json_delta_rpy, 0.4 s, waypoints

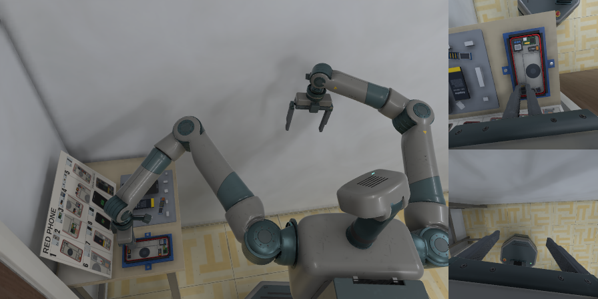R 618 23 289, 0 0 -100, 0 -100 0, 128. L 203 689 39, 0 0 -100, -98 -18 0, 15. Base. Camera -321 378 1225, 65 -2 -76, 2 -100 4

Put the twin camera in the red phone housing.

{"right": {"position": {"x": -0.1, "y": 0.1, "z": 0.0}, "rotation": {"roll": -0.1, "pitch": 0.0, "yaw": 0.0}}, "left": {"position": {"x": 0.0, "y": 0.7, "z": -4.3}, "rotation": {"roll": 0.0, "pitch": 0.0, "yaw": 0.4}, "grip": 0.08}, "base": {"forward": 0.0, "left": 0.1, "turn_left": 0.0}}
